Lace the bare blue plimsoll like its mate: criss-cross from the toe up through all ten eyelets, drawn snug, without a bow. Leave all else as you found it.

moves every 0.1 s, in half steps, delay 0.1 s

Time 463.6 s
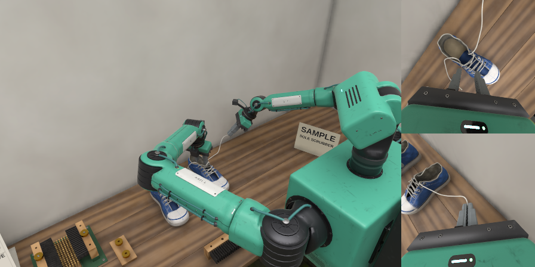C536 R533737573438578497496500600001e648665537 L501736524512597522588499453032e469657423

L524508528504534497503
L527510529504534497500
L527512529504534499500
L526512525504532499500
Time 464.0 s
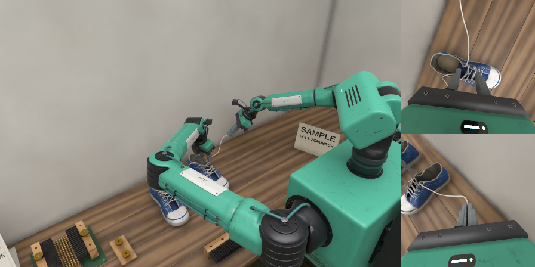C536 R533737573438578497496500600001e648665537 L506739530520596520572499431035e474663429

L523510520504528497500
L512506510502516498500
R499496496 L502500502
hold
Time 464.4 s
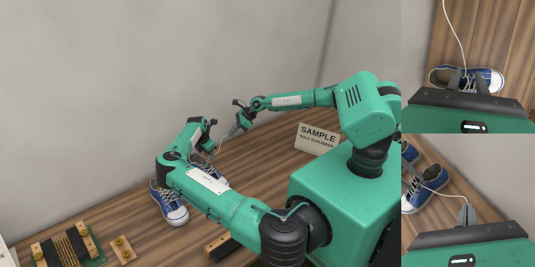C536 R533737573438578497496500600001e648665537 L510741534524595517560499420035e479667434

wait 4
L499498496
R499498496500502498500 L497498496
hold
R497496496500500500500
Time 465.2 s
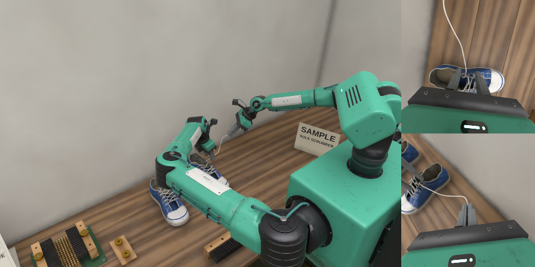C536 R533737573438578498496500600001e648665537 L510741534524595518560500420035e479667434

hold
R502498498
R502498498
R505498497500494500500 L500504500502506500489
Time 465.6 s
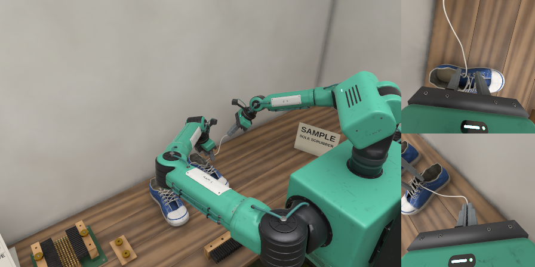C536 R532737572438579497496500600001e647665537 L510741534524595518560499420035e479667434

R513502493500482502500 L501514506502518500500
R521506494500472502500 L502522510500522500495
R523506495500468502500 L502526512500516500500
R525506493498466502500 L504524507500508500500
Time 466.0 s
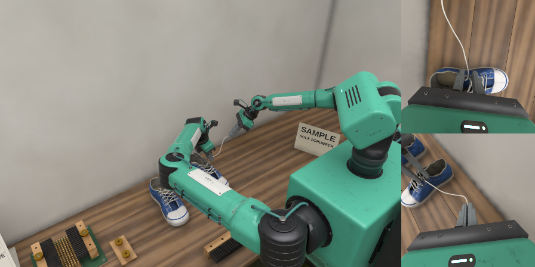C536 R535738572438578490484500599001e649668536 L510744536526595515551500414019e482670437

R525506491498466500500 L500522500
R525506491500466500500 L499514496
R525506491500464502500
R525506493500466502500
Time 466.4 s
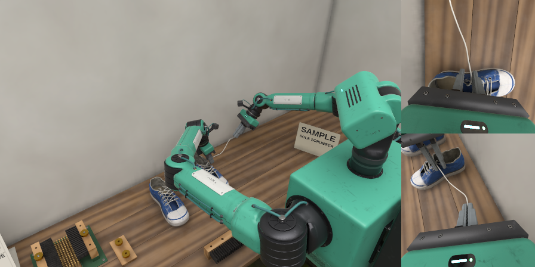C536 R540740571442577474459500591001e648674536 L510749537527595514548499412019e485673439

R523504493500470500500
R517502494500480500500
R507500494500490500500
hold
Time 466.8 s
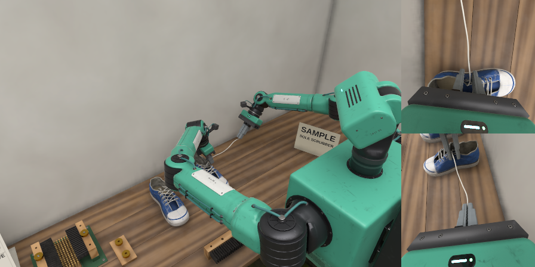C536 R545741570448576462440500580001e645676535 L510749537527595514548500412019e485673439

hold
hold
hold
R502498500
R505498503
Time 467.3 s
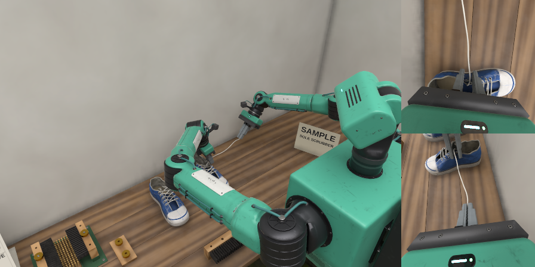C536 R545741570449576461439500579001e645676535 L510749537527595514548500412019e485673439

R507498505
R509496504
R509496504
R509496504
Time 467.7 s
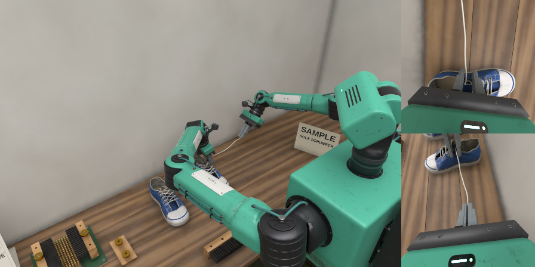C536 R547741572449576461439500579001e645676535 L510749537527595514548500412019e485673439

R509496504
R507496505
R507498505 L500498498500500500497
R509498504 L500498498500500500509
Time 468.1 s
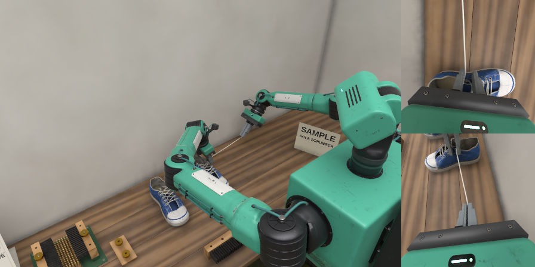C536 R549741574448576461439500579001e646676535 L510749537527595514548500412018e485673439

R509496504
R509496504
R509496504
R509496504
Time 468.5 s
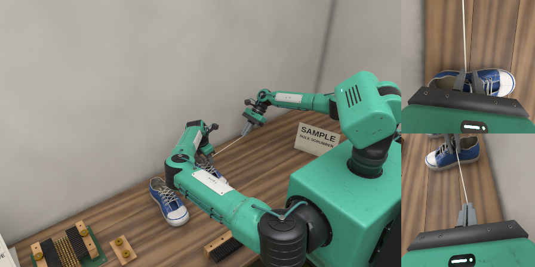C536 R550741575448576461439500579001e646676535 L510749538527595514548499412018e485674439

R509496506
R509498506
R511498506 L499498494
R511496506e492494500
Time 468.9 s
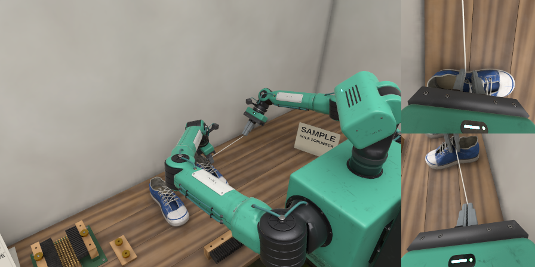C536 R552741577448576460439500579001e646677535 L511749538527595514548500412018e485674439

R499496496e489504498 L499498496500500500500
Re487506499
L499498496
hold
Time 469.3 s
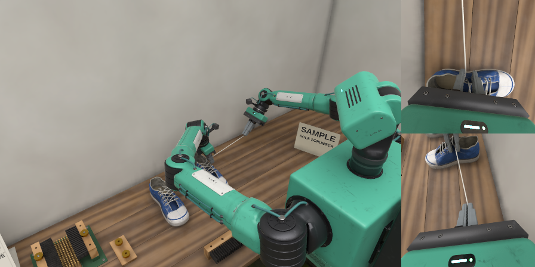C536 R552741577448576461439500579001e646677535 L511749538527595514548500412018e485674439

hold
hold
R500496482502506500500
R495498466502510498500 L499494496
R489514455500508500500 L502478498
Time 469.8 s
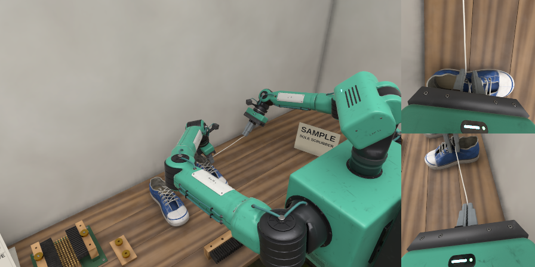C536 R552741574448577463442500581001e649676535 L511749538527595514548499412018e485674439

R477532450500504500500 L501458496500500500509
R478546452 L486442481502498500500
R481546457 L469438459502494498521
R486544464 L454456438501492496500
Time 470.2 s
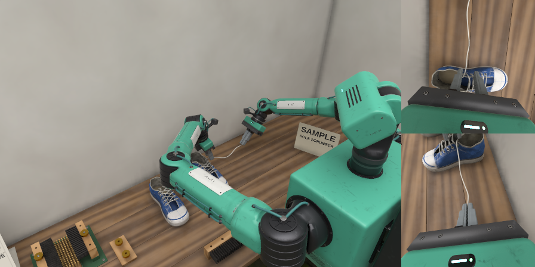C536 R548749565447577464444500583001e652678535 L509740535527595515549500413037e482669437

R489542468 L448476429503490495508
R494540471 L455490440504492497500
R495538475 L469494457502494498500
R497536476 L485496477
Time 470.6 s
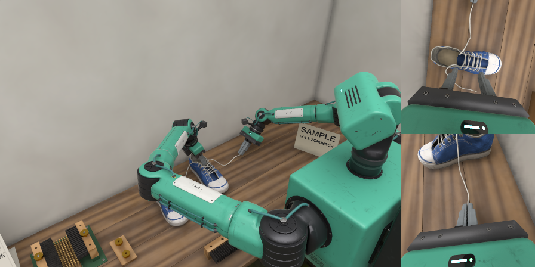C536 R546759558447577464444500583001e651683534 L498735522528594519555500416050e468665422

R498532480
R498516488
R499504494500500500520
hold
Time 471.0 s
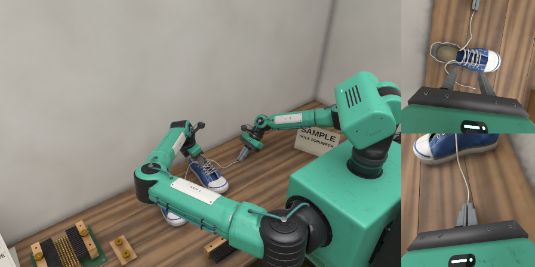C536 R545764555447577464444500583003e650687533 L497735521528594519556500417050e466665419

hold
hold
hold
hold
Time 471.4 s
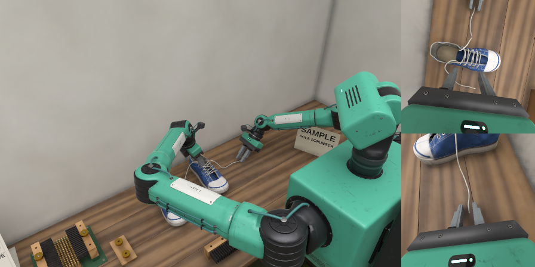C536 R545764555447577464444500583021e650687533 L497735521528594519556500417050e466665419

hold
R502470498 L486486482
R502442498 L468472466
R502414498 L450458447
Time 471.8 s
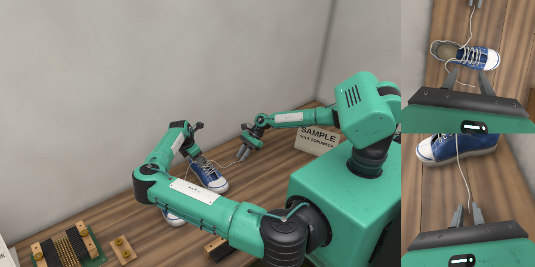C536 R545760555447577464444500583021e651686533 L495733519528594519556500417050e465665418

R504396497500502500506e517444513 L439452433e469474439
R520392500500510498500 L432448430500496500500
R542402504500518498516 L432450430500492500500
R563418509499526496500 L433458432502484500500
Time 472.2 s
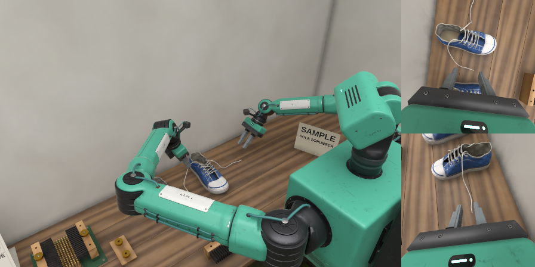C536 R548739555446577467448500586036e658674535 L481723505528594520557500418050e458659404

R578434512499532496511 L438468437506474499500
R586444513501536496500 L444478446506468499500
R588448512501536494510 L449484453506466499500
R588452512499536494500 L455490460508464500500
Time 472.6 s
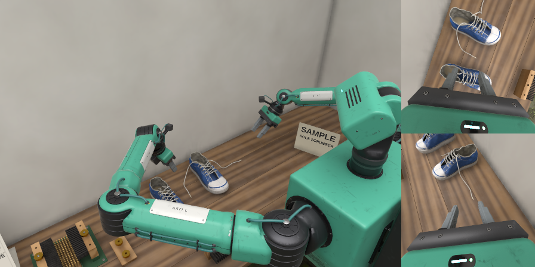C536 R565725558442579482471501596057e679664532 L468717493524593529573503431050e451656385

R586454513499536494510 L460494463508464500500e492490444
R588452512499536494500 L460496463506466499500
R591452514499536494508 L460496463506464499500
R595458513499538494500e574482454 L460496463506464501500
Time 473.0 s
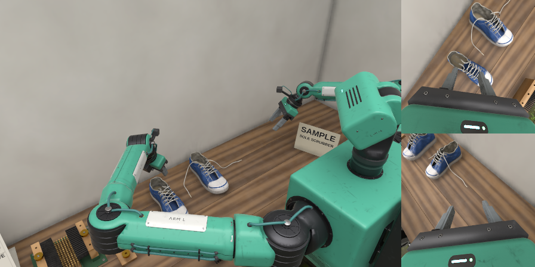C536 R585715561442582497499502600076e698658525 L458716485515591539589506454050e449655372

R597468513501536494500 L460494463508464500500
R603480515501536494500 L460494463508464500500
R609492514499536496500 L460496463508464498500
R609506514499532496500 L460496463506464499500
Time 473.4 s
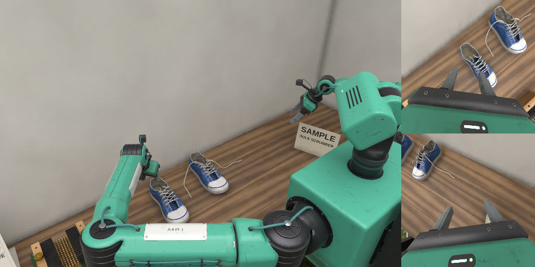C536 R606709565447584513527502596076e715656513 L449715477503588547598508480050e449655360

R611518514499530494495 L457496462506464501500
R609524514501530494500 L457494462508466500500
R602528511501528496500 L459496461508466500500
R584524509499522496500 L459496461506464501500
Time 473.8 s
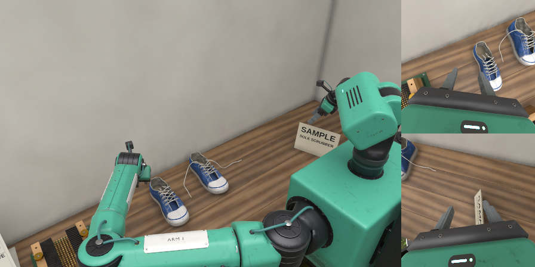C536 R631714568455586525549500587071e728659499 L440714470490586551599507508050e450655350

R561516508499516496500 L459496461506464499500
R531508504 L457496462508464498500e506498470
L457496460508464500500e506496472
L459494460506464501500
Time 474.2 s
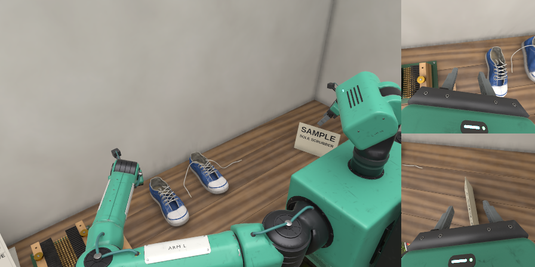C536 R641717569459587529557500582071e733659492 L430714462476583551594505535050e451656342

L459494460506464499500
L459494460508464498500
L459496460508464500500
L464496463506468501500
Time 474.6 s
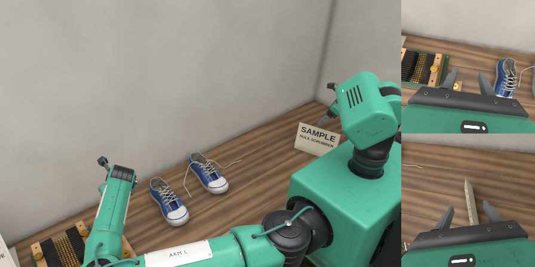C536 R641717569459587528557500582071e733659492 L421713453463580547580502560050e453656336

L471496467504472501500
L484496481502484500500
L494498493
hold
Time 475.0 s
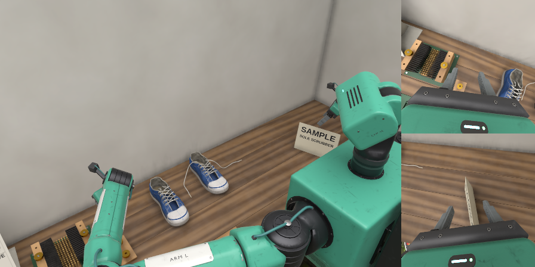C536 R641717569459587528557500582071e733659492 L415712448456579542570500572050e454657333

hold
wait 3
R502498498 L504500499
hold
L502498498
